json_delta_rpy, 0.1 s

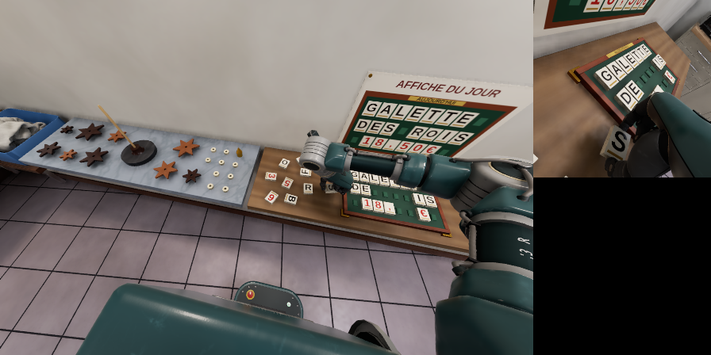R 492 -143 926, 0 0 -100, 25 -97 0, 23, tips 15 20 124, 15 72 125, 7 44 68, -9 40 60, -21 40 55. Base. Camera 124 13 1464, 55 12 -82, 21 -98 0

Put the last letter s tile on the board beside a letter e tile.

{"arm": {"position": {"x": 2.7, "y": -14.4, "z": 4.5}, "rotation": {"roll": 0.0, "pitch": 0.0, "yaw": 6.4}, "grip": 0.09, "thumb": {"thumb_x": -0.1, "thumb_y": -1.3, "thumb_z": 0.0}, "index": {"index_x": -0.8, "index_y": 2.0, "index_z": 0.1}, "ring": {"ring_x": 0.0, "ring_y": 1.0, "ring_z": 0.3}, "little": {"little_x": -0.9, "little_y": 0.5, "little_z": -0.6}}}
